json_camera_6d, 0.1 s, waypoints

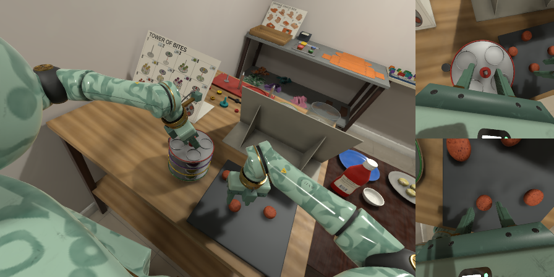R 96 196 609, -16 70 70, 99 12 11, 49. L -50 3 637, 27 46 84, 51 67 -53, 46. Base. Camera 605, 16 -70 -70
{"right": {"position": [0.096, 0.196, 0.609], "rotation": [0.008, -0.704, 0.710, 0.986, 0.123, 0.110], "gripper": 0.049}, "left": {"position": [-0.050, 0.003, 0.637], "rotation": [0.814, -0.579, 0.052, 0.512, 0.672, -0.535], "gripper": 0.046}, "base": [0.000, 0.000, 0.000]}

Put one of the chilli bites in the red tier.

{"right": {"position": [0.096, 0.198, 0.613], "rotation": [0.008, -0.701, 0.713, 0.986, 0.123, 0.110], "gripper": 0.049}, "left": {"position": [-0.052, 0.001, 0.633], "rotation": [0.813, -0.580, 0.051, 0.513, 0.672, -0.534], "gripper": 0.046}, "base": [0.000, 0.000, 0.000]}
